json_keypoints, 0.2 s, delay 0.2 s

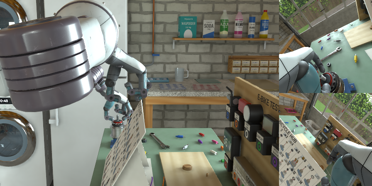R 541 -101 350, 0 -1 -100, 98 20 -1, 25, tips 24 26 133, 25 90 135, 9 54 93. L 585 467 122, 0 0 -100, -99 -13 0, 22, tips 24 -28 135, 25 -85 137, 9 -56 78. Base. Camera 389 -1052 584, 19 96 -21, 98 -19 1
{"right": {"points": [541.9, -100.4, 470.1, 519.2, -105.4, 350.2, 563.6, -96.6, 350.0], "thumb": [23.6, 26.3, 132.9], "index": [24.8, 89.7, 135.1], "middle": [8.7, 54.2, 92.7]}, "left": {"points": [585.0, 467.9, 242.3, 563.5, 464.8, 122.4, 605.6, 470.2, 122.2], "thumb": [23.7, -27.6, 134.7], "index": [25.2, -84.8, 136.9], "middle": [8.9, -56.2, 78.5]}, "base": [0.0, 0.0, 0.000]}

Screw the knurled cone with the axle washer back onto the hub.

{"right": {"points": [541.5, -100.6, 470.1, 518.8, -105.7, 350.2, 563.3, -96.8, 350.0], "thumb": [23.7, 26.4, 132.8], "index": [25.0, 89.5, 135.6], "middle": [8.7, 54.5, 92.7]}, "left": {"points": [594.7, 469.6, 292.7, 577.9, 465.9, 172.7, 610.3, 472.6, 172.6], "thumb": [24.4, -32.0, 133.2], "index": [26.0, -83.6, 135.0], "middle": [8.0, -54.8, 93.3]}, "base": [-0.1, 0.1, 0.000]}
